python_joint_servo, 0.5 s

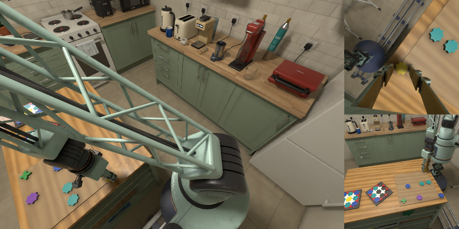R joints -41 44 144 0 -8 -78, 380 304 56, 0 0 -100, 87 49 0, 61. Torso joints 262. Base. Camera 33 160 821, 43 -40 -81, -68 -73 0
arm.servo_j([-0.716, 0.768, 2.513, 0.004, -0.142, -1.368])
arm.gripper.move(0.061)
torso.move(0.262)
base.move(0.000, 0.000, 0.000)

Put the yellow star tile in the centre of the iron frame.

arm.servo_j([-0.714, 0.787, 2.510, -0.009, -0.157, -1.365])
